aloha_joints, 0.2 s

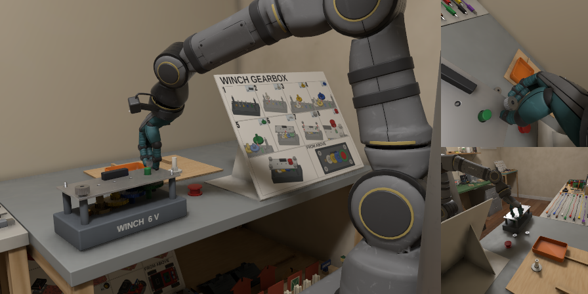R joints -10 5 6 105 -26 40 43, 508 95 98, -2 1 -100, 98 -19 -2, 25, tips 13 21 104, 19 59 105, 5 57 104. Torso joints 387. Base. Camera -160 508 290, 73 -65 -20, -67 -75 -1
[-0.179, 0.093, 0.111, 1.838, -0.448, 0.694, 0.754, 0.31, 0.013, 0.021, 0.104, 0.019, 0.059, 0.105, 0.005, 0.057, 0.104, 0.387, 0.000, 0.000, 0.000]

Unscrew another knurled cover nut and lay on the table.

[-0.339, 0.258, 0.085, 1.630, -0.701, 1.131, 1.513, 0.30, 0.013, 0.022, 0.104, 0.020, 0.058, 0.105, 0.005, 0.058, 0.105, 0.387, 0.000, 0.000, 0.000]
